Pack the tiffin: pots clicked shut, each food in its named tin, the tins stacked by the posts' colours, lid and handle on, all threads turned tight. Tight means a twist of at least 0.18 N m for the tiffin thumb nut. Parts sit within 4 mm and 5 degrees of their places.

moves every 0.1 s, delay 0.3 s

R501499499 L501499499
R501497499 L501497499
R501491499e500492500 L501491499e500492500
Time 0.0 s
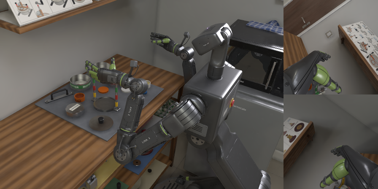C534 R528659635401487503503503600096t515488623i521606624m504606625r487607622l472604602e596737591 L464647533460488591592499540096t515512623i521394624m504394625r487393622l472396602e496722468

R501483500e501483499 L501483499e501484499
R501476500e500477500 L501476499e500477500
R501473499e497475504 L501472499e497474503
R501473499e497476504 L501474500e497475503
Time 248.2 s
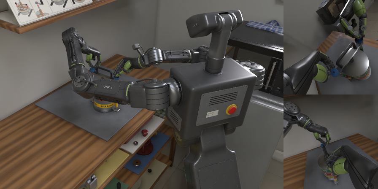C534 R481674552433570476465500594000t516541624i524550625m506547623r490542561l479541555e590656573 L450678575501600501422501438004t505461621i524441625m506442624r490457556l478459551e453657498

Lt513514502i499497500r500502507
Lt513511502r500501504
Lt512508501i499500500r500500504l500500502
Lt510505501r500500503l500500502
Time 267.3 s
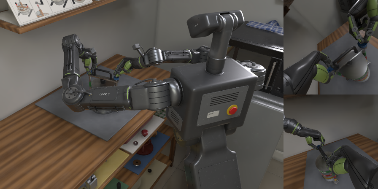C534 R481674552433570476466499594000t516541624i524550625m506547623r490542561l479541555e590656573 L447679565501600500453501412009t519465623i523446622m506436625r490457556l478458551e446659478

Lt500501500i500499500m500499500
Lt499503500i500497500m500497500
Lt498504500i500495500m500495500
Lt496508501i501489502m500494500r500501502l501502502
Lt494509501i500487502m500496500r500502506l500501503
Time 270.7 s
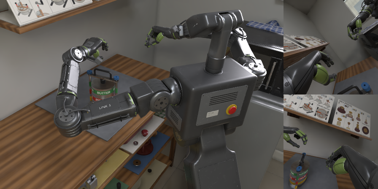C534 R519639570443582507441453566000t516541624i524550625m506548624r490542561l479541555e632632581 L464647553529570565472571436030t515476624i524430626m506431625r490460566l478460559e448659438

R514504541516493503500
R510513538516493503500
R507524529513494503500
R505530519510495503500
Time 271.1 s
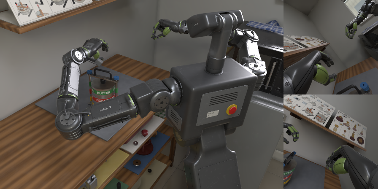C534 R528636588440578520436439546000t516541624i524550625m506548624r490542561l479541555e647636578 L464647552529570565472571435030t515476624i524430626m506431625r490460566l478460559e448659438

R503519509506497502500
R502506502
hold
hold
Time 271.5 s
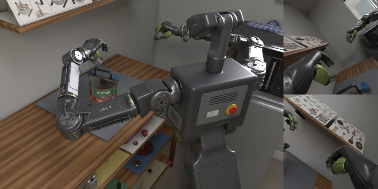C534 R530647600435571528435430529000t516541624i524550625m506548624r490542561l479541555e652645577 L464647552529570565472571435030t515476624i524430626m506431625r490460566l478460559e448659438

hold
hold
hold
L502498500
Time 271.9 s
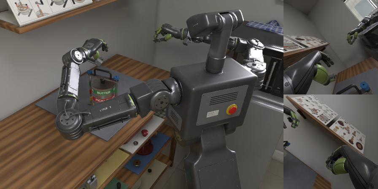C534 R530647600435571528435429528000t516541624i524550625m506548624r490542561l479541555e652645577 L464647552529570565472571435030t515476624i524430626m506431625r490460566l478460559e448659438

hold
L502499499
hold
hold
B500499504
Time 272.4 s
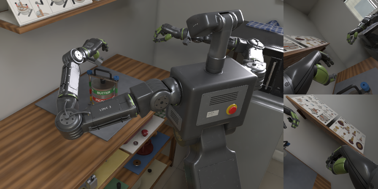C534 R530647600435571528435429528000t516541624i524550625m506548624r490542561l479541555e652645577 L464647553529570565472571435030t515476624i524430626m506431625r490460566l478460559e448659438

B500498513
B501496526
B501494539
R502499500 B502493550
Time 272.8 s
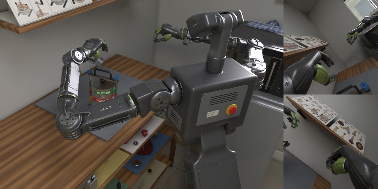C534 R529647599435571528435429528000t516541624i524550625m506548624r490542561l479541555e651645578 L464647552529570565472571435030t515476624i524430626m506431625r490460566l478460559e449659436

B502491559
B502490566
B502489572
B503489575
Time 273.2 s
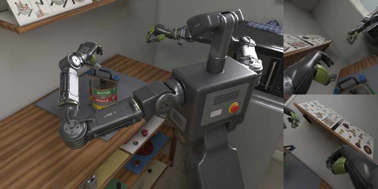C534 R516647594432571519432429519000t516541624i524550625m506548624r490542561l479541555e637645589 L457647538520570568481571432030t515476624i524430626m506431625r490460566l478460559e458659420

B503489576
B503489574
B502489570
B502490564
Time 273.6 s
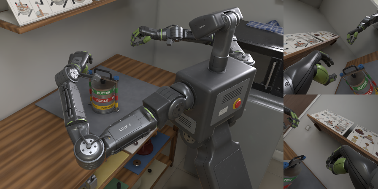C534 R495647580429571504430429504000t516541624i524550625m506548624r490542561l479541555e614645603 L450647513505570571496571430030t515476624i524430626m506431625r490460566l478460559e477659398

B502492555
B502494545
B501495534
B500497521
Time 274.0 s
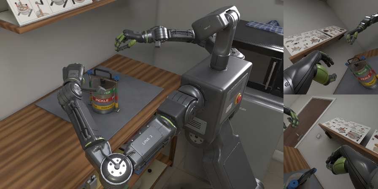C534 R478647564430571489430429489000t516541624i524550625m506548624r490542561l479541555e591645610 L448647489490570570510571430030t515476624i524430626m506431625r490460566l478460559e497659383

B500499508
hold
hold
hold
